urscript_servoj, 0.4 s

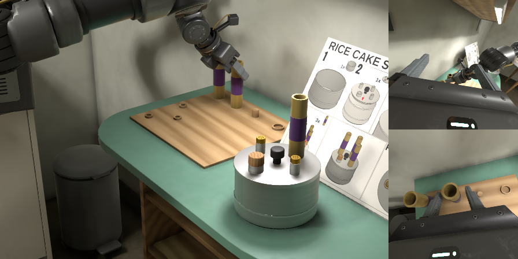R joints 101 -1 -115 82 -50 -24 -25, 675 43 111, 64 19 -74, 28 -96 0, 56. L joints 53 56 -27 137 -44 -25 -82, 539 193 361, 75 -66 -7, -66 -75 -3, 110. Torso joints 694. Camera 55 -1461 734, 28 85 -44, 95 -32 -1
servoj([1.7644, -0.0247, -2.0037, 1.4230, -0.8739, -0.4238, -0.4293]) # right
rq_move(126) # right
servoj([0.9333, 0.9807, -0.4705, 2.3849, -0.7658, -0.4374, -1.4255]) # left
rq_move(0) # left
set_torso([0.694])

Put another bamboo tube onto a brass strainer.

servoj([1.7639, -0.0295, -2.0054, 1.4050, -0.8668, -0.4151, -0.4400]) # right
servoj([0.9341, 0.9810, -0.4702, 2.3845, -0.7660, -0.4360, -1.4250]) # left
